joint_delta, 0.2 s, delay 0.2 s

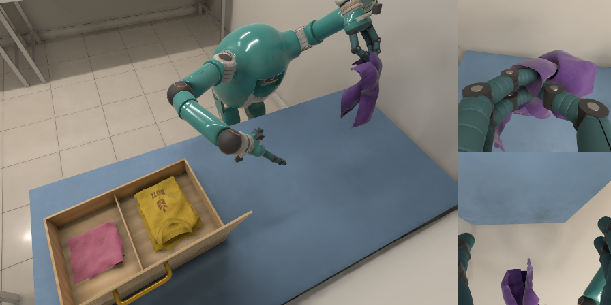R joints 118 90 -81 74 -27 88 14, 537 -292 277, -2 77 -63, -100 -2 1, 126, tips 0 -75 145, 12 74 146, -12 74 146. L joints 163 47 -76 79 -97 97 -25, 541 23 552, 81 2 -58, 1 -100 -2, 0, tips 0 5 143, 12 -5 145, -12 -7 145. Torso joints 385. Base. Camera 923 -736 1030, -47 33 -82, 50 86 5

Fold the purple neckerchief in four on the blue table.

R501500500501500499501500i500500500m500500500 L500502500502500500500500t500479486i500518490m500519490 B474444475
